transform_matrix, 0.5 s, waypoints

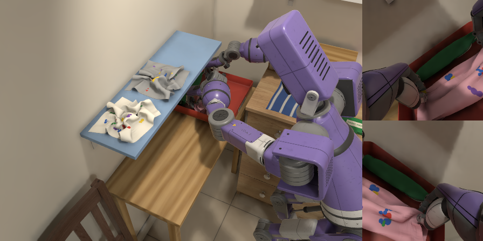R 655 -358 36, 1 1 -100, 100 9 1, 0, tips 18 44 122, 22 58 125, 5 56 125, -12 51 122. L 628 -158 35, 1 0 -100, -100 -8 -1, 0, tips 16 -45 122, 21 -59 126, 4 -56 125, -12 -51 122. Base. Camera 34 836 1168, 39 -56 -73, -85 -53 -4
right matrix: -0.086 0.996 0.012 0.655 0.996 0.086 0.006 -0.358 0.004 0.013 -1.000 0.036; gripper: 0.000; thumb: 0.018 0.044 0.122; index: 0.022 0.058 0.125; middle: 0.005 0.056 0.125; ring: -0.012 0.051 0.122
left matrix: 0.082 -0.997 0.010 0.628 -0.997 -0.082 0.000 -0.158 0.001 -0.010 -1.000 0.035; gripper: 0.000; thumb: 0.016 -0.045 0.122; index: 0.021 -0.059 0.126; middle: 0.004 -0.056 0.125; ring: -0.012 -0.051 0.122
base: 0.000 0.000 0.000

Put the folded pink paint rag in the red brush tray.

right matrix: -0.088 0.995 0.052 0.665 0.996 0.087 0.006 -0.357 0.001 0.053 -0.999 0.024; thumb: 0.019 0.064 0.112; index: 0.020 0.041 0.118; middle: 0.005 0.049 0.121
left matrix: 0.081 -0.995 0.053 0.639 -0.997 -0.081 0.000 -0.157 0.004 -0.053 -0.999 0.023; thumb: 0.018 -0.064 0.112; index: 0.020 -0.041 0.119; middle: 0.004 -0.049 0.122; ring: -0.012 -0.052 0.122
